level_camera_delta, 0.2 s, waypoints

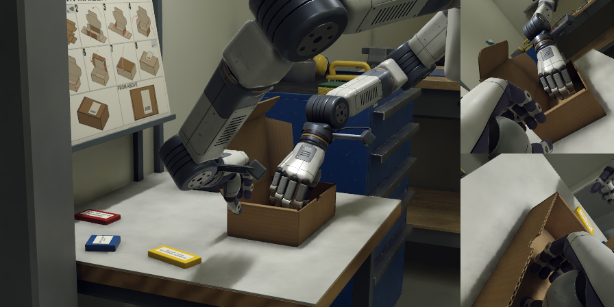R 141 449 1485, -17 98 8, -43 0 -90, 31, tips 15 24 124, 21 70 125, 4 70 125, -12 71 122, -27 72 109. L 21 370 1291, 19 85 49, -31 52 -79, 21, tips 15 -29 125, 21 -65 125, 4 -64 125, -12 -65 122, -28 -67 109. Base. Camera 477, 0 22 98, 100 -1 0

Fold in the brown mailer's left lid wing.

R500510500500500500501t500500500m500500500l500500500 L472498515511500495499t500500500i500500500l500500500 B500500500
